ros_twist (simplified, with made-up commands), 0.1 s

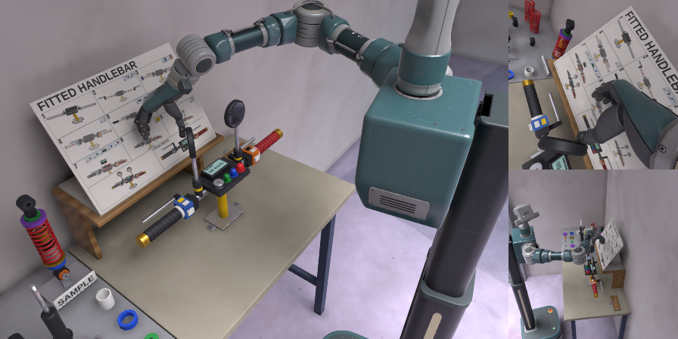R 621 26 350, 0 0 -100, 87 49 0, 76, tips 18 2 125, 21 93 126, 4 93 125, -13 94 122, -28 93 108. Base. Camera -5 695 924, 38 -69 -62, -89 -46 -3

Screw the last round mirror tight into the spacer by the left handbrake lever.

twist: {linear: {x: -0.148, y: -0.016, z: 0.000}, angular: {x: 0.00, y: 0.00, z: 0.00}}
gripper: {position: 0.078}
thumb: {thumb_x: -0.017, thumb_y: 0.003, thumb_z: -0.004}
index: {index_x: 0.000, index_y: 0.000, index_z: 0.000}
middle: {middle_x: 0.000, middle_y: 0.000, middle_z: 0.000}
ring: {ring_x: 0.000, ring_y: 0.000, ring_z: 0.000}
little: {little_x: 0.000, little_y: 0.000, little_z: 0.000}
cmd_vel: {linear: {x: 0.001, y: 0.000}, angular: {z: -0.01}}
